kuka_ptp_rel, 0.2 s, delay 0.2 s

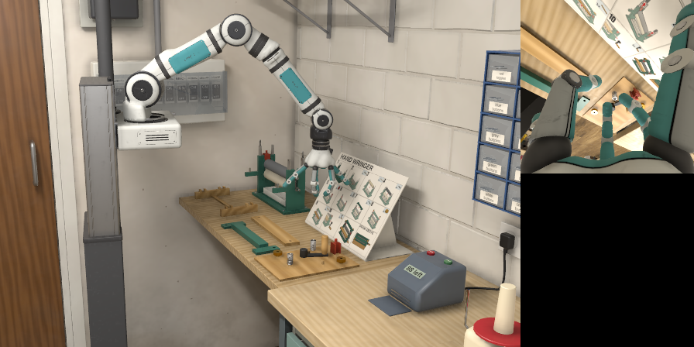R joints 13 52 89 1 39 81, 634 -125 1020, 0 1 -100, -6 -100 -1, 40, tips 0 -28 147, 112 -37 130, 17 23 146, -16 23 147, -112 -36 129. Torso joints 906. Base. Camera -76 -2045 1598, 24 94 -25, 97 -25 1

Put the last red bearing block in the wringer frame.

PTP_REL {A1 2.36, A2 2.69, A3 -3.05, A4 -0.61, A5 0.49, A6 10.60}
GRIP(39.7)
